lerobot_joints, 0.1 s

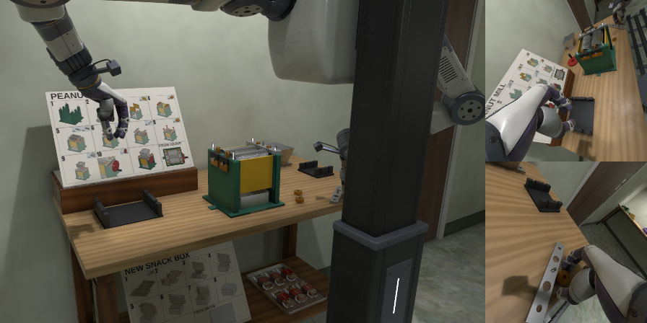R joints -21 42 -35 110 -17 -80 114, 273 -331 796, 0 1 -100, 49 -87 -1, 38, tips 15 20 124, 23 73 125, 6 73 125, -10 40 66, -22 39 59. L joints 74 92 -98 110 114 -40 -55, 407 389 1049, 0 0 -100, -57 82 0, 17, tips 15 -31 124, 24 -63 126, 7 -63 125, -10 -40 66, -21 -39 60. Torso joints 877. Base. Camera -586 644 1261, 81 -52 -28, -54 -84 1
{"right_j1.pos": -20.8, "right_j2.pos": 41.8, "right_j3.pos": -35.4, "right_j4.pos": 110.2, "right_j5.pos": -17.1, "right_j6.pos": -80.4, "right_j7.pos": 114.1, "right_grip.pos": 39, "right_thumb_x.pos": 15.0, "right_thumb_y.pos": 20.3, "right_thumb_z.pos": 124.5, "right_index_x.pos": 23.5, "right_index_y.pos": 73.0, "right_index_z.pos": 125.1, "right_middle_x.pos": 6.3, "right_middle_y.pos": 73.2, "right_middle_z.pos": 125.2, "right_ring_x.pos": -9.7, "right_ring_y.pos": 40.0, "right_ring_z.pos": 65.8, "right_little_x.pos": -21.7, "right_little_y.pos": 39.0, "right_little_z.pos": 59.2, "left_j1.pos": 73.9, "left_j2.pos": 92.0, "left_j3.pos": -98.5, "left_j4.pos": 110.4, "left_j5.pos": 114.0, "left_j6.pos": -39.8, "left_j7.pos": -55.2, "left_grip.pos": 18, "left_thumb_x.pos": 15.2, "left_thumb_y.pos": -30.9, "left_thumb_z.pos": 124.0, "left_index_x.pos": 23.8, "left_index_y.pos": -62.8, "left_index_z.pos": 125.9, "left_middle_x.pos": 6.7, "left_middle_y.pos": -62.9, "left_middle_z.pos": 125.5, "left_ring_x.pos": -9.6, "left_ring_y.pos": -40.1, "left_ring_z.pos": 66.0, "left_little_x.pos": -20.9, "left_little_y.pos": -38.8, "left_little_z.pos": 59.7, "t1.pos": 876.6, "forward.pos": 0.0, "left.pos": 0.0, "turn_left.pos": 0.0}

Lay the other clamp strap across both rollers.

{"right_j1.pos": -20.9, "right_j2.pos": 41.8, "right_j3.pos": -35.4, "right_j4.pos": 110.3, "right_j5.pos": -17.1, "right_j6.pos": -80.4, "right_j7.pos": 114.1, "right_grip.pos": 29, "right_thumb_x.pos": 14.9, "right_thumb_y.pos": 25.1, "right_thumb_z.pos": 124.4, "right_index_x.pos": 23.5, "right_index_y.pos": 69.1, "right_index_z.pos": 125.1, "right_middle_x.pos": 6.3, "right_middle_y.pos": 68.3, "right_middle_z.pos": 125.2, "right_ring_x.pos": -9.7, "right_ring_y.pos": 39.9, "right_ring_z.pos": 65.4, "right_little_x.pos": -21.5, "right_little_y.pos": 39.0, "right_little_z.pos": 59.2, "left_j1.pos": 73.9, "left_j2.pos": 92.0, "left_j3.pos": -98.5, "left_j4.pos": 110.4, "left_j5.pos": 114.0, "left_j6.pos": -39.8, "left_j7.pos": -55.1, "left_grip.pos": 17, "left_thumb_x.pos": 15.3, "left_thumb_y.pos": -31.6, "left_thumb_z.pos": 124.0, "left_index_x.pos": 23.8, "left_index_y.pos": -62.7, "left_index_z.pos": 125.9, "left_middle_x.pos": 6.7, "left_middle_y.pos": -62.8, "left_middle_z.pos": 125.5, "left_ring_x.pos": -9.6, "left_ring_y.pos": -40.2, "left_ring_z.pos": 66.0, "left_little_x.pos": -20.7, "left_little_y.pos": -38.7, "left_little_z.pos": 59.7, "t1.pos": 876.6, "forward.pos": 0.0, "left.pos": 0.0, "turn_left.pos": 0.0}
